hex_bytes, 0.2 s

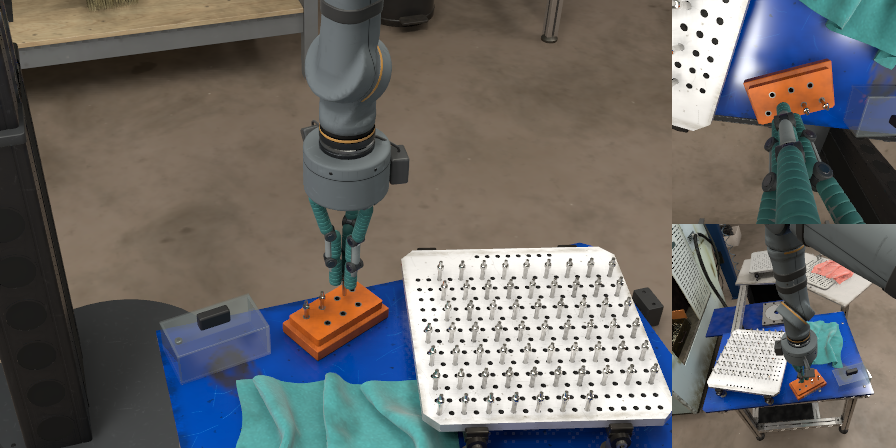R 17 823 933, 0 100 0, -34 0 -94, 7. Base. Camera 900, 0 62 78, 100 -1 0

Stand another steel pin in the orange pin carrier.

7A07E582D800800800FFB800800800
